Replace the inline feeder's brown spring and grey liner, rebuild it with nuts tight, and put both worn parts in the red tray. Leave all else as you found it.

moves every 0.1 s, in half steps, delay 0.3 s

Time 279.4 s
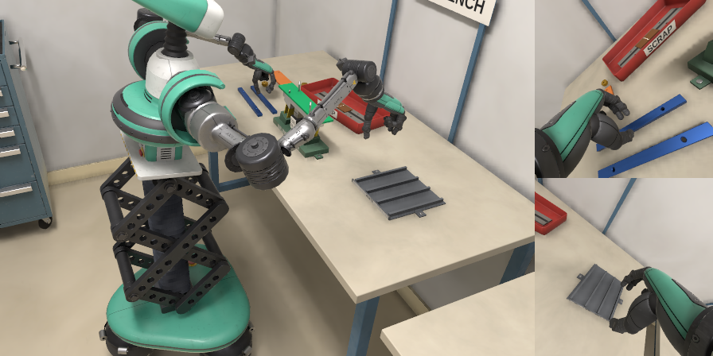C536 R580665535500600500592500540066t515506624i524587626m506587626r490540566l479539560e502645469 L501712695500600500409500460026t515474624i523432625m506432625r490460566l478461560e396651702

R500502500
hold
hold
L500514500500502500500
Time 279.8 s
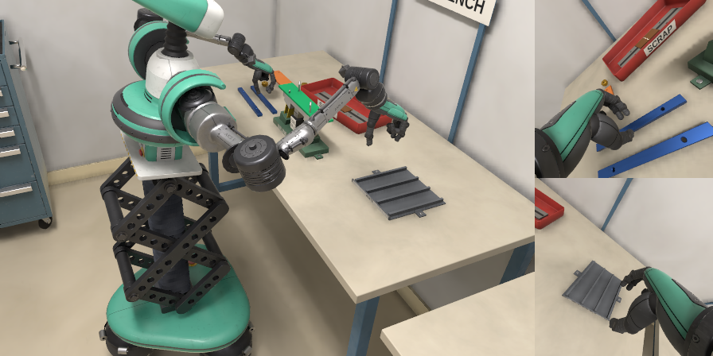C536 R582668533500600499592500540066t515506624i524587626m506587626r490540566l479539560e500646468 L501713695500600500409500460026t515474624i523432625m506432625r490460566l478461560e396651702

L500528500500504500500
L498534501
L500530500
L500522500
L500514500
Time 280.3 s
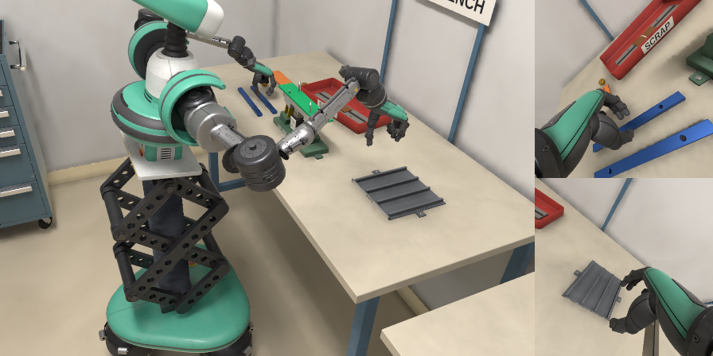C536 R582668533500600499592500540066t515506624i524587626m506587626r490540566l479539560e500646468 L501716695500600500408500461026t515474624i523432625m506432625r490460566l478461560e396651702

hold
hold
hold
Lt501497500i500503500m500502500
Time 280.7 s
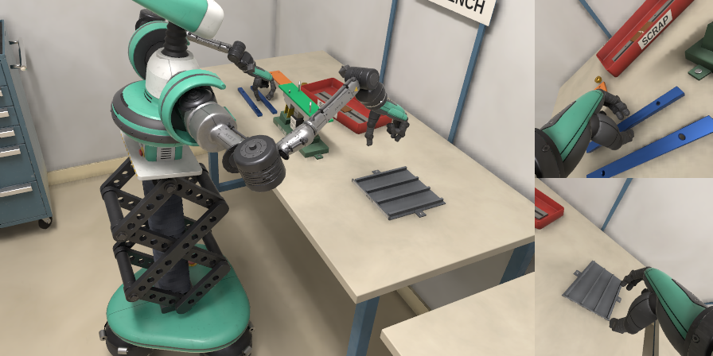C536 R582668533500600499592500540066t515506624i524587626m506587626r490540566l479539560e500646468 L501720695500600500408500461027t515474624i523432625m506432625r490460566l478461560e397652702

Lt500495500i500505500m500504500
L500500500
Lt500495500i500505500m500504500
Lt500495500i500505500m500504500
Lt500495500i500505500m500504500
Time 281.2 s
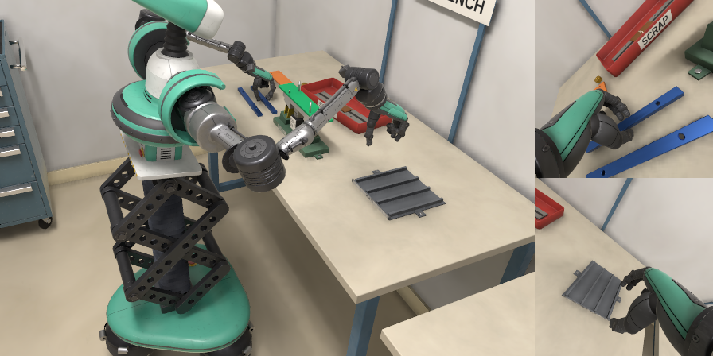C536 R582668533500600499592500540066t515506624i524587626m506587626r490540566l479539560e500646468 L501720695500600500408500461022t515472624i523436625m506435625r490460566l478461560e397652702

Lt501500500i500501500m500504501
L499502503t501495499i500503499m500501500
Lt501488497i499506498m500503498r500500498l501500498
Lt502481494i499508497m500505496r500500497
Lt502481494i498509497m500507497l501500497
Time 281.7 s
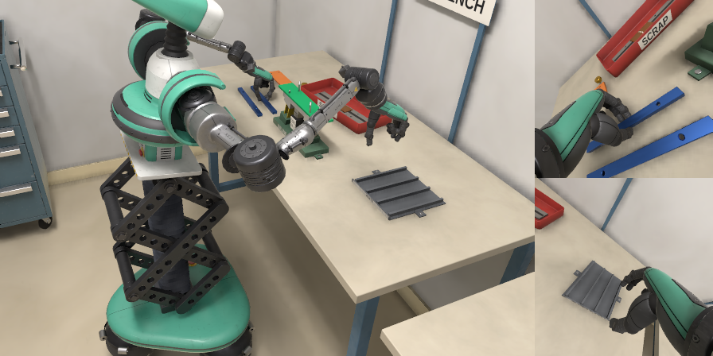C536 R582668533500600499592500540066t515506624i524587626m506587626r490540566l479539560e500646468 L501720695500600500408500461016t515470625i524439626m506439626r490460566l478461560e397652702

Lt502481494i498510497m500508497r500500497
Lr500500497l501500497
Lr500500497
L500498500t501482494r500500497l500500498
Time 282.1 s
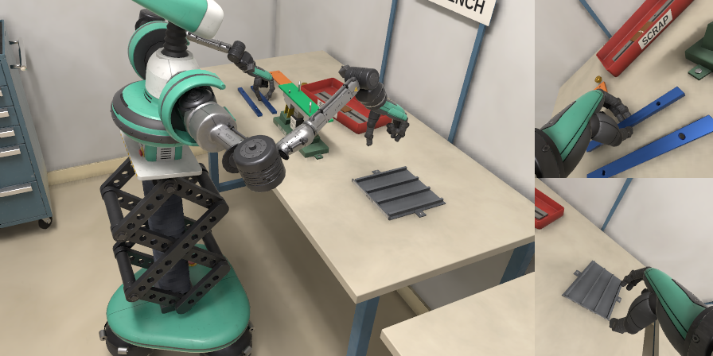C536 R582668533500600499592500540066t515506624i524587626m506587626r490540566l479539560e500646468 L501720695500600500408500461013t515468625i524440626m506439625r490460563l479461557e397652702

L500486500r500500497l500500498
L500470500
L500452500r500499498l500499498
L501436497
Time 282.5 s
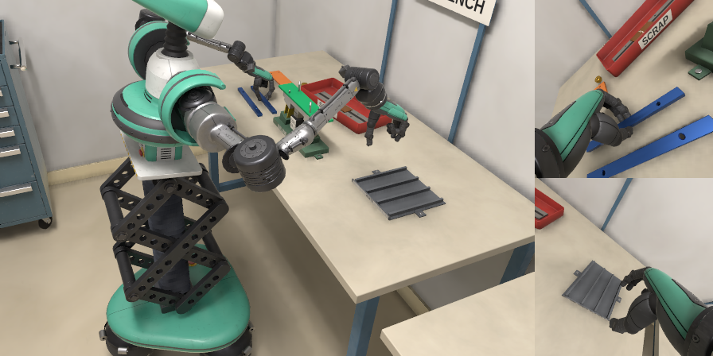C536 R582668533500600499592500540066t515506624i524587626m506587626r490540566l479539560e500646468 L501720695500600500408500461013t515468625i524440626m506440625r490460560l479461554e397652702

L503416490
L505398483t502482494r499499499l500499499
L509390473
L514392463
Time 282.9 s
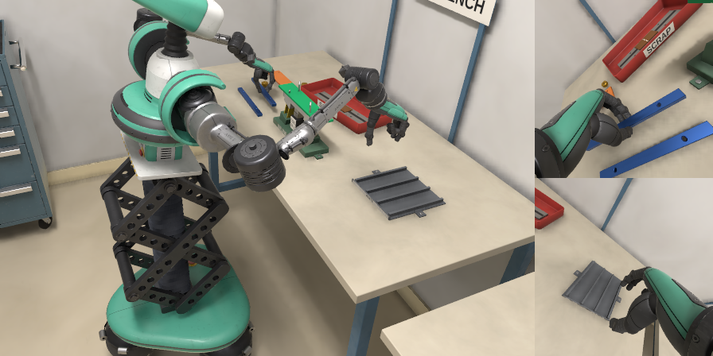C536 R582668533500600499592500540066t515506624i524587626m506587626r490540566l479539560e500646468 L501709695500600500408500461013t514468625i524440626m506439625r491460557l479460552e396651702

L520400450t503482494r500498499l500499499
L525406440
L529416429e572476512
L533426422e586474507
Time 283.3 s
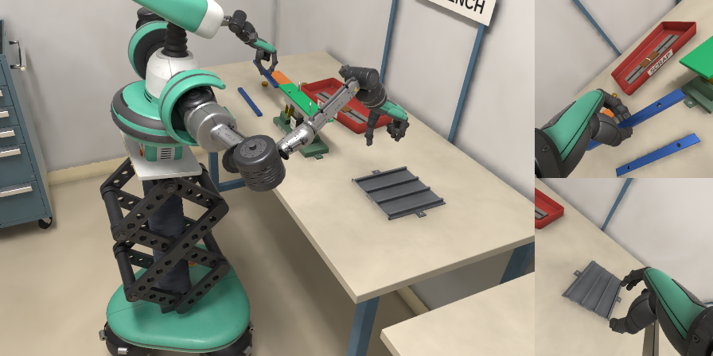C536 R582668533500600499592500540066t515506624i524587626m506587626r490540566l479539560e500646468 L504688689500600500408500461013t514468625i524440626m506439625r490459557l478459551e398649702

L536436412e592470502
L538448405500498500500
L541458402
L542470399
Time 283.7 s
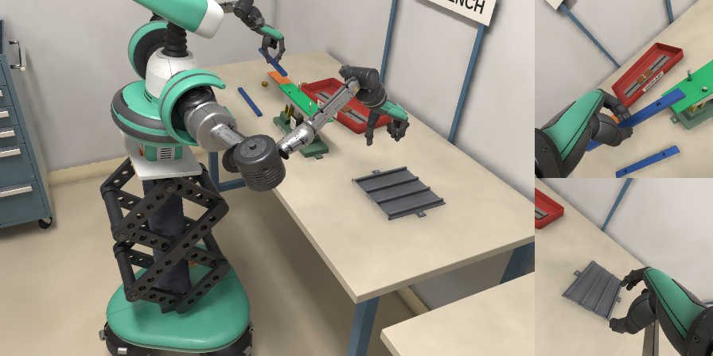C536 R582668533500600499592500540066t515506624i524587626m506587626r490540566l479539560e500646468 L510671674500600500408500461013t515468625i524440626m507439625r490457556l478458551e413645704

L543478397
L542486395
L542496395e598472449
L542506395e592474443
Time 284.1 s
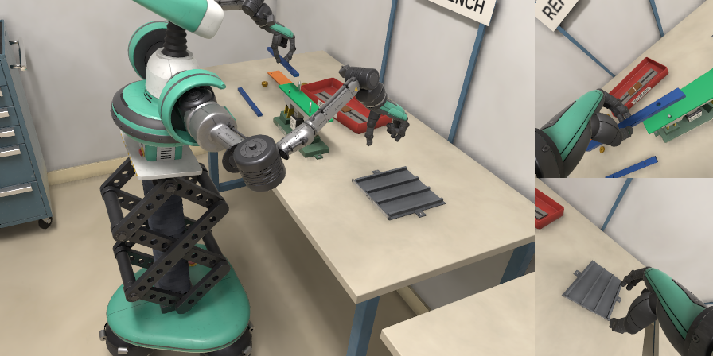C536 R582668533500600499592500540066t515506624i524587626m506587626r490540566l479539560e500646468 L519663653500600500408500460013t515468625i524440626m507439625r490457556l478458551e434639702

L540520400499498498500
L536532412
L525536442
L513538472
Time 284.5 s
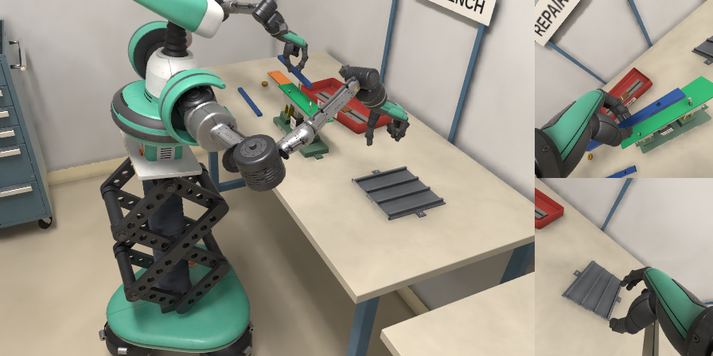C536 R582668533500600499592500540066t515506624i524587626m506587626r490540566l479539560e500646468 L528663632500600500408500460013t515468625i524440626m507439625r490457556l478458551e455634692

L501528491
L498516501
hold
L500502500
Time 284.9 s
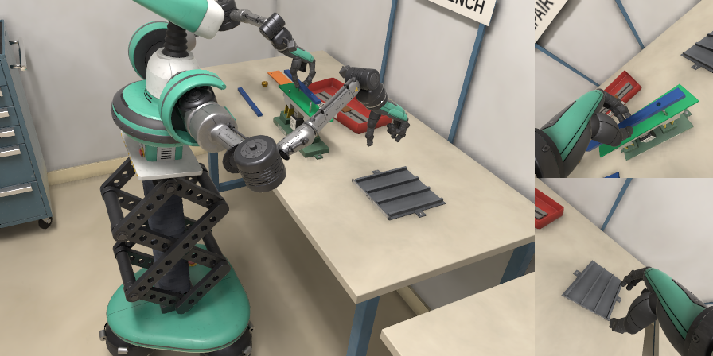C536 R582668533500600499592500540066t515506624i524587626m506587626r490540566l479539560e500646468 L533671621500600500409500459013t515468625i524440626m507439625r490457556l478458551e466635684

hold
hold
hold
hold
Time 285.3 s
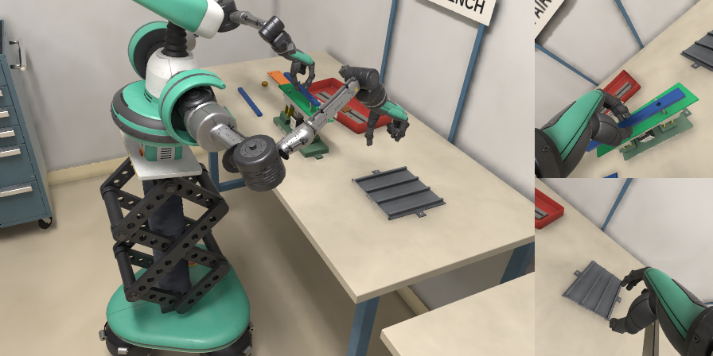C536 R582668533500600499592500540066t515506624i524587626m506587626r490540566l479539560e500646468 L533673621501600500409500459013t515468625i524440626m507439625r490457556l478458551e466636684

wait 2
L498500501501498502500
hold
L498502501500498500500
L498502501500498500500
L498504501
L500504500500498500500
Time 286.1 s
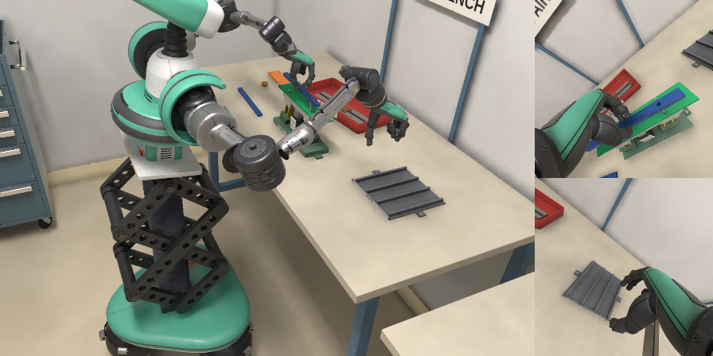C536 R582668533500600499592500540066t515506624i524587626m506587626r490540566l479539560e500646468 L532673621500600500409500459013t515468625i524440626m507439625r490457556l478458551e467636684

L500506500
L500506500
L498506501
L498506501
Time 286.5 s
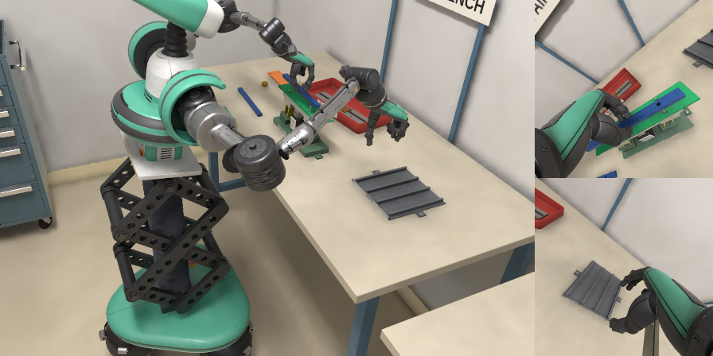C536 R582668533500600499592500540066t515506624i524587626m506587626r490540566l479539560e500646468 L532674621500600500410500457013t515468625i524440626m507439625r490457556l478458551e467637684

L500508500
L500510500
L500510500
L500510500
